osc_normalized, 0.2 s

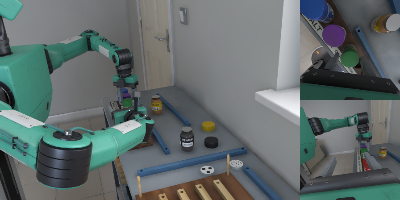R 445 20 200, -37 93 -1, 93 37 -1, 84. L 437 307 109, 1 1 -100, 89 -45 0, 64. Base. Camera 585 -1003 639, -3 92 -38, 100 0 -9

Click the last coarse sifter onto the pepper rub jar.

[0.000, 0.000, 0.000, 0.000, 0.000, 0.000, -0.53, -0.005, -0.001, 0.164, 0.000, 0.000, 0.000, -0.16, 0.000, 0.000, 0.000]
